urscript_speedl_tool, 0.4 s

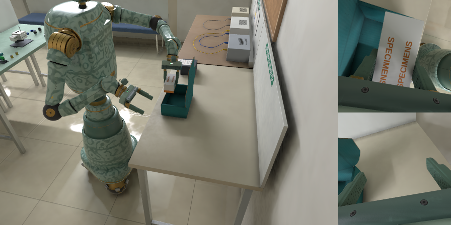R -125 720 947, 88 40 -27, -30 0 -95, 110. L -3 758 1211, -8 89 -45, -98 0 17, 57. Base. Camera 919, -1 63 78, 100 2 0

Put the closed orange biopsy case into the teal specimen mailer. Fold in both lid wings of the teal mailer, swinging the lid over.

speedl(in_tool([0.000, 0.000, 0.000, 0.00, 0.00, 0.00]), a=5) # right
rq_move(0) # right
speedl(in_tool([-0.005, -0.028, 0.056, -0.05, -0.12, 0.10]), a=5) # left
rq_move(147) # left
set_base([0.000, 0.000, 0.000])
